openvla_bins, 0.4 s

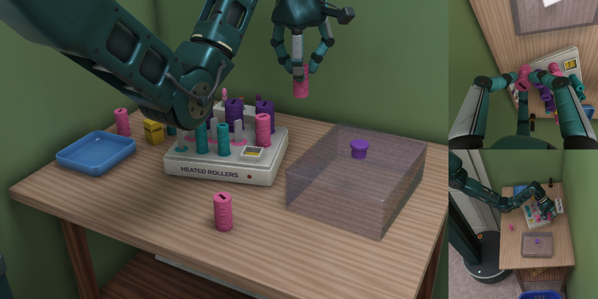R 139 -146 935, 11 79 60, -95 27 -17, 23, tips 0 -20 152, 17 10 152, -18 10 152. Camera 1309, -5 -87 -49

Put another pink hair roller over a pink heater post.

79 137 120 124 82 105 14 128 128 128 128 128 128 128 128 128
